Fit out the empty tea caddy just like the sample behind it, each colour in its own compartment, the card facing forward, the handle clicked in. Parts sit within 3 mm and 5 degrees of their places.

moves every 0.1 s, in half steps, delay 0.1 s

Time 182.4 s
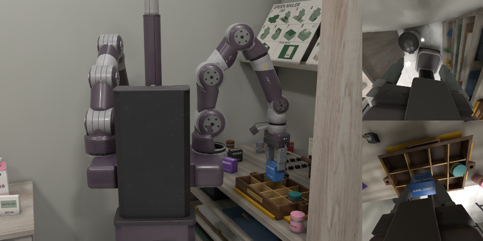C512 R581616583500600500534499406058e545499581 L431615671500600499600500501094e428507625

R498546500502500498500
R498560500
R498560500
R498550500
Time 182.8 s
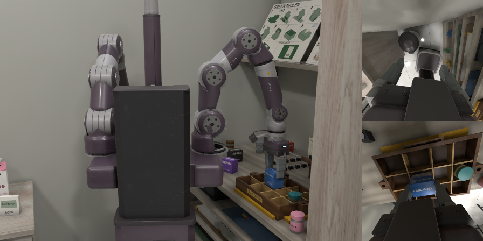C512 R581625583501600500534500406058e552504582 L431615671500600499600500501094e428507625

R498532498
R498516498500500498507
hold
hold
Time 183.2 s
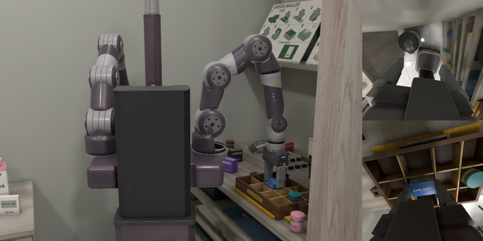C512 R581633583501600500534500406065e559509582 L432615671500600499600500501094e428507625

hold
R500482498
R500464502
R502450518502498500500
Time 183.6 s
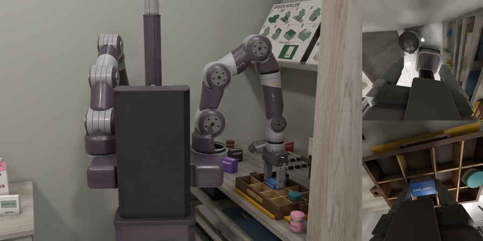C512 R581631583501600500534499406065e556506582 L432615671500600499600500501094e428507625

R503448540502496500500
R508466574504492498500
R513486601506488495500
R514500619508486495500
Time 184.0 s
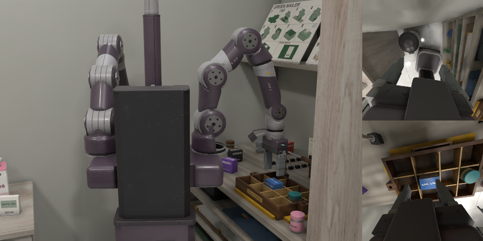C512 R582622594503600502538500407065e550503588 L431615671500600499600500501094e428507625

R515502623508486495500
R515502625509486493500
R515502625509486493500
R515502625509486493500
